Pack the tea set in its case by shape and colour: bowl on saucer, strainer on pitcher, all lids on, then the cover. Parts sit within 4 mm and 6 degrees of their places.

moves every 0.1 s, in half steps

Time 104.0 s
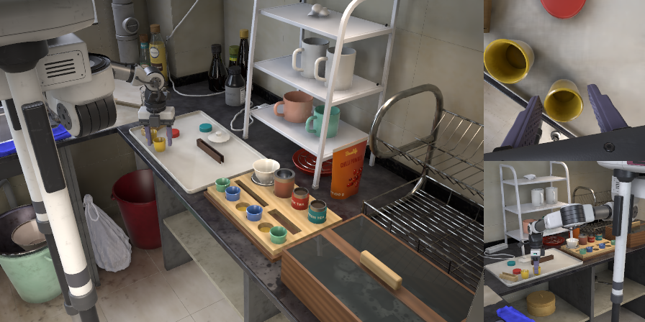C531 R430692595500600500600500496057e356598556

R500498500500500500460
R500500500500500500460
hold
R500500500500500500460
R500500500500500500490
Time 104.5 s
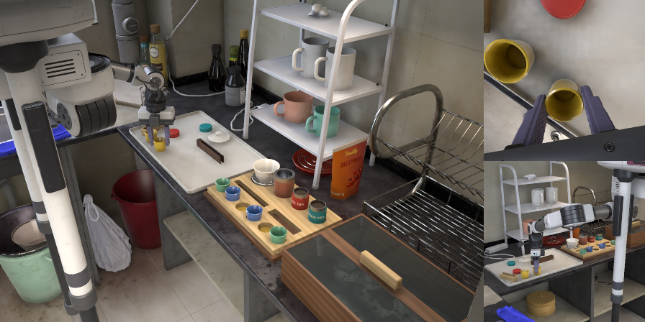C531 R430691595500600500600500496041e356598556

R500500500500500500490
R500500500500500500490
R500498500
R500496500
R500488500e502484499
R501472497
R509452487
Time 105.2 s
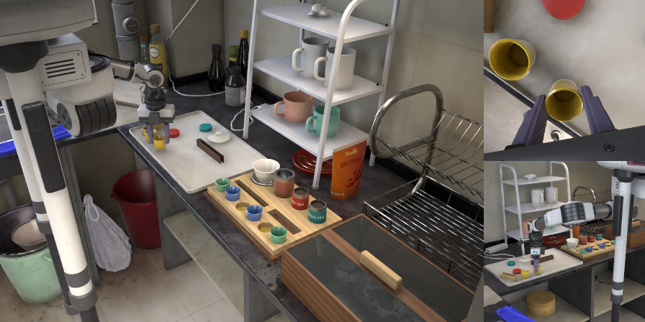C531 R430688595500600500600500496041e356595555

R521434470
R538432450
R552448433e518462505
R561468419498500501500e527470514
R563482414e532480520
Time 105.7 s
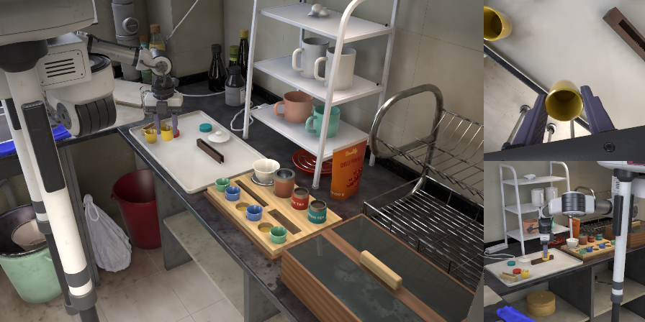C531 R441674581500600500600500496041e359586555

R565490413e539490526
R566496415e546494531
R565500413e557498535
R565500413e567498537
R565500413
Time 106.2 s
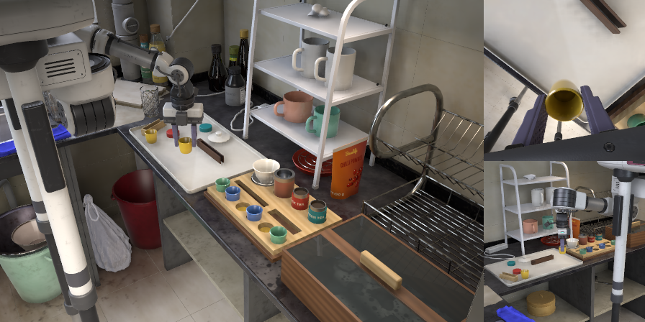C531 R458672557499600500600501496041e373584564

R565500413
R565502413
R566500412e602504533
R566500412e612500526
R565500413
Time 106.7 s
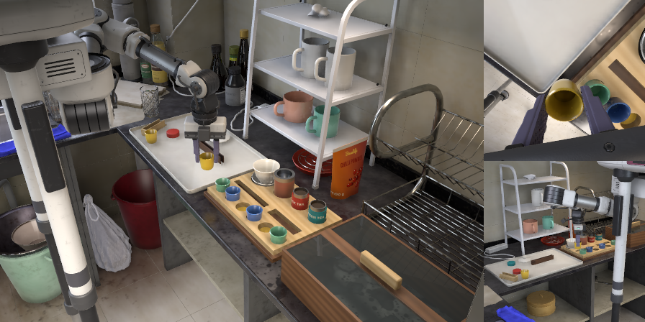C531 R475672534499600500600501496041e399585573

R565500413
R566500415
R566500415e624508494
R566500412e626504481
R566500412
